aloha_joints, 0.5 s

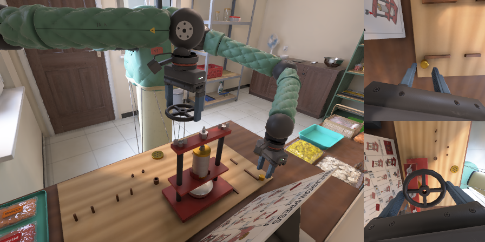R joints 98 40 -92 104 97 -91 130, 771 -126 343, -1 0 -100, -91 -40 1, 101. L joints 72 41 -87 91 76 -81 -41, 833 208 53, 0 0 -100, -100 4 0, 39. Torso joints 730. Base. Camera 1212 -306 571, -81 33 -49, 36 93 3
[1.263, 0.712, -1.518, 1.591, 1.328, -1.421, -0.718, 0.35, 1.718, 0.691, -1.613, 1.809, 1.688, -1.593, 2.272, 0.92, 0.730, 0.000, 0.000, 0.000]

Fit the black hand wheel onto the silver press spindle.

[1.264, 0.714, -1.518, 1.595, 1.327, -1.422, -0.715, 0.35, 1.692, 0.576, -1.626, 1.705, 1.664, -1.559, 2.289, 0.83, 0.730, 0.000, 0.000, 0.000]
